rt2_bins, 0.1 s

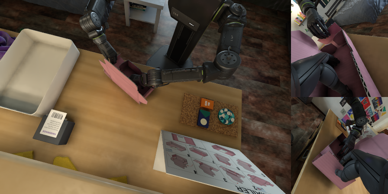R 587 -151 73, 14 5 -99, 3 100 5, 0, tips 13 36 102, 16 46 104, 4 47 104, -11 49 103, -24 52 93. L 592 19 13, 8 0 -100, -26 97 -2, 78, tips 12 6 104, 18 -84 105, 3 -84 105, -11 -85 103, -23 -83 88. Base. Camera 815 220 711, -28 -15 -95, -63 77 6

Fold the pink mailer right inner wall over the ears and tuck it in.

0 128 134 134 119 129 128 255 128 128 128 128 129 128 128 128 128 128 128 128 128 128 128 128 128 128 128 128 128 3 128 128 128 128 128 128 128 128 128 128 128 128 128 128 128 128 128 128
